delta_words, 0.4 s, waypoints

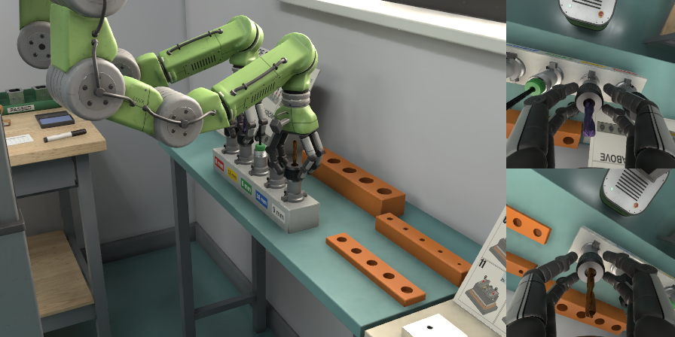R 86 522 1223, 0 100 0, -84 0 54, 36, tips 18 -26 147, 18 26 146, -18 27 147, -18 -26 146. L -26 521 1445, 0 100 0, -62 0 79, 36, tips 18 26 146, 18 -26 146, -18 -26 146, -18 27 146. Base. Camera 655, 0 39 92, 100 1 0

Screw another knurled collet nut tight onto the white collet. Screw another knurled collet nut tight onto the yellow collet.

R up 2 away 1 ccw 53 open 1t500500500i500500500m500500500r500500500 L left 1 up 1 ccw 53 close 1t500500500i500500500m500500500r500500500 B500500500
